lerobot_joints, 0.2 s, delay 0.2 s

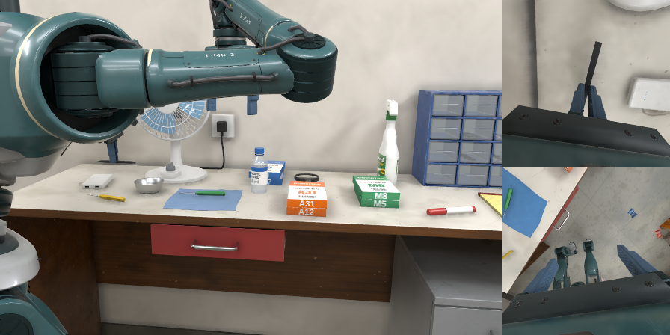R joints 92 43 -63 114 -76 115 -105, 380 -172 394, 0 0 -100, 0 -100 0, 110. L joints 78 60 -89 48 89 -72 -66, 526 586 157, 11 7 -99, -80 -58 -13, 9. Torso joints 373. Base. Camera -247 -827 469, 71 67 -22, 69 -72 1
{"right_j1.pos": 92.2, "right_j2.pos": 42.9, "right_j3.pos": -63.3, "right_j4.pos": 114.0, "right_j5.pos": -76.2, "right_j6.pos": 114.8, "right_j7.pos": -105.5, "right_grip.pos": 100, "left_j1.pos": 78.0, "left_j2.pos": 60.0, "left_j3.pos": -88.7, "left_j4.pos": 47.8, "left_j5.pos": 88.8, "left_j6.pos": -72.2, "left_j7.pos": -65.9, "left_grip.pos": 8, "t1.pos": 373.3, "forward.pos": 0.0, "left.pos": 0.0, "turn_left.pos": 0.0}

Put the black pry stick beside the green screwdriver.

{"right_j1.pos": 92.0, "right_j2.pos": 43.0, "right_j3.pos": -63.4, "right_j4.pos": 114.1, "right_j5.pos": -76.4, "right_j6.pos": 114.7, "right_j7.pos": -105.5, "right_grip.pos": 100, "left_j1.pos": 82.5, "left_j2.pos": 75.8, "left_j3.pos": -91.6, "left_j4.pos": 84.8, "left_j5.pos": 78.9, "left_j6.pos": -70.3, "left_j7.pos": -42.4, "left_grip.pos": 6, "t1.pos": 374.9, "forward.pos": 0.1, "left.pos": -0.2, "turn_left.pos": 0.0}
